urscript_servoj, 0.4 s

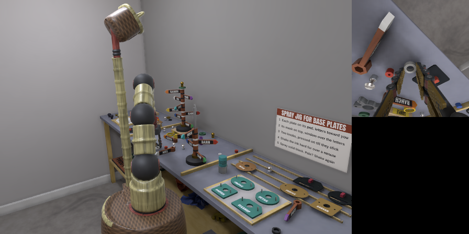R joints -77 21 29 84 -14 26 29, 225 685 29, 19 32 -93, -86 51 0, 30. Torso joints 92. Base. Camera -120 -1066 761, 26 92 -28, 96 -28 -5
servoj([-1.3362, 0.3656, 0.5046, 1.4576, -0.2529, 0.4552, 0.5126])
rq_move(197)
set_torso([0.092])
set_base([0.000, 0.000, 0.0000])

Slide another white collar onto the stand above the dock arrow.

servoj([-1.3315, 0.2510, 0.4600, 1.5073, -0.2098, 0.5611, 0.4662])
rq_move(204)
